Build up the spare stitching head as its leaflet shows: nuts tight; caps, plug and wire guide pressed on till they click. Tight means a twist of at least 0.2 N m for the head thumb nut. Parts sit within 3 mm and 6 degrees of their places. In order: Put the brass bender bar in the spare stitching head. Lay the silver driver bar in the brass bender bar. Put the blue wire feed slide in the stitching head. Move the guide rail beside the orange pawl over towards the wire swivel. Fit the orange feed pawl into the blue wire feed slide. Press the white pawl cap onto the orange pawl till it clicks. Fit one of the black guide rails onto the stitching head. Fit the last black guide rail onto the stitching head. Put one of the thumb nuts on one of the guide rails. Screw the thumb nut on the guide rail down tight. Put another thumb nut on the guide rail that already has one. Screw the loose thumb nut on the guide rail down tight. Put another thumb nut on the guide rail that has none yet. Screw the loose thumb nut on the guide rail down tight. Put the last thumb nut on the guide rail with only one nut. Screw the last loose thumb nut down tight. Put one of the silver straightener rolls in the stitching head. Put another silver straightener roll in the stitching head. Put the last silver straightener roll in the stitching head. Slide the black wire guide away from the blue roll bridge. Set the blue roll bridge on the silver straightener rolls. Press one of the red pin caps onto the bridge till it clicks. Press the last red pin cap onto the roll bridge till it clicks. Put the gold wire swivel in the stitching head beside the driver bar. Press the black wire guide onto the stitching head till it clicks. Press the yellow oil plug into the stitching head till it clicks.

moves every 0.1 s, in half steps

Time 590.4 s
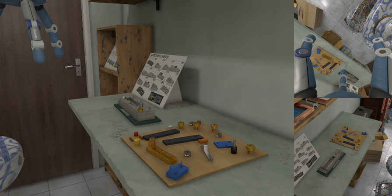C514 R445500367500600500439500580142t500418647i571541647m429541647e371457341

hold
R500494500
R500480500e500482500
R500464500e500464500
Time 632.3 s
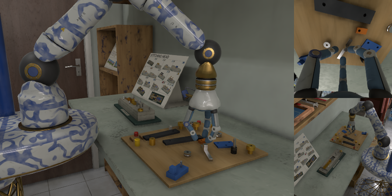C514 R545568420498600499600502501028t500478646i519511646m481511646e481456433

R511510502
R508510501503498498500
R504516502
R501522502
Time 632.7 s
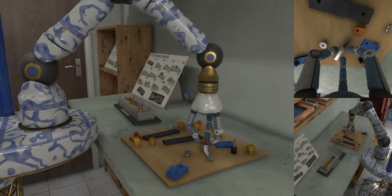C514 R547571421500600501600500502028t500478646i519511646m481511646e483458432

R500520500
R500514500t500502500i498499500m502499500
R500510500t500504500i496498500m504498500
R500508500t500504500
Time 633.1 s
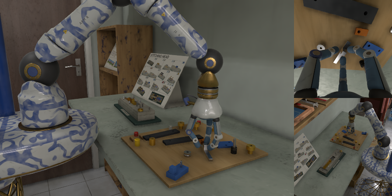C514 R547575421500600501600500502025t500480646i518511646m483510647e484459432

Rt500504500i496498500m504497500
Rt500504500i496498500m504497500
Rt500504500i496498500m504497500
Rt500504500i496498500m505498500
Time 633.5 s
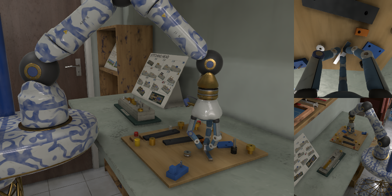C514 R547575421500600501600500502015t500485646i514508647m486507647e485460431

Rt500504500i501500500m500500499
Rt500504500m500501499
Rt500504500i500501499
Rt500501500i497499499m503499499
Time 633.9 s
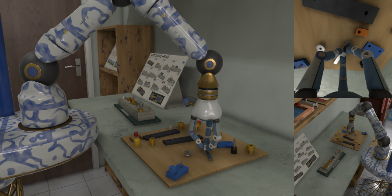C514 R547575421500600501600500502013t500489647i515509647m486508647e484460431

Rt500503498i493496497m508496497
Rt500506496i488493494m512493494
R500498500t500508495i487493493m513492493
R500490500
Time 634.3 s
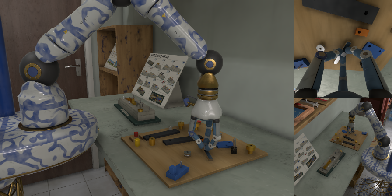C514 R547575421500600501600500502009t500490645i513507646m488506646e485460431

R497480502
R490468517500492500500
R483458535500480500500m512495494
R468460561502464499500
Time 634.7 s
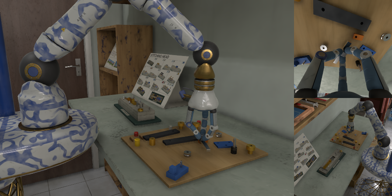C514 R544568426500600501599500512008t500491645i513507646m488505646e481456433

R455470583502450499500
R448478595502438499500
R448480598502432499500
R450482597503428498500
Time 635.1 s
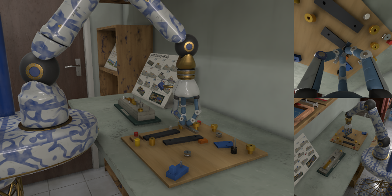C514 R533563446501600503583498555008t500491645i513507646m488505646e471448437

R448482598503424498500
R450482597502420496500t500506497i487496494m513496493
R450482597502418496500
R448482598504414495500
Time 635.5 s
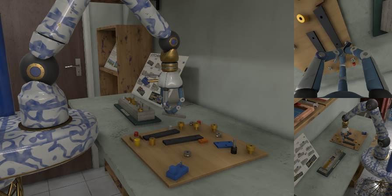C514 R522559467502600505537494593008t500491645i513507646m488505646e464443440

R450484597502412493500
R450484597502412493500
R450482597501412494500
R450482597501410492500
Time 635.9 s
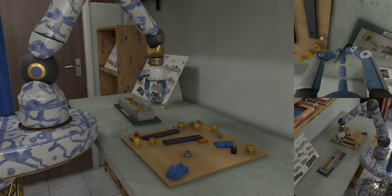C514 R512556488503600508472493596008t500491645i513507646m488505646e460441443

R451482598500410490500
R450482597500412490500
R448482598501414492500
R448482598502416489500
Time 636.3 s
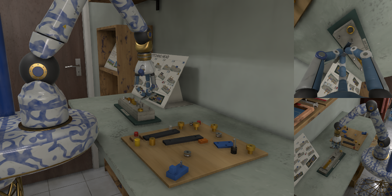C514 R501552509504599511419497559008t500491645i513507646m488505646e459442447

R450482597502420489500
R450482597500422490500
R451484598500426490500
R449488600502430489500
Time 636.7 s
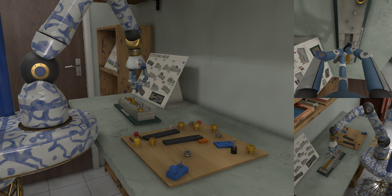C514 R490549530505599514400504506008t500491645i513507646m488505646e460445454

R450498594502436489500
R460524577500446490500t500505498m514497493
R472546556500456493500
R487550529501470494500
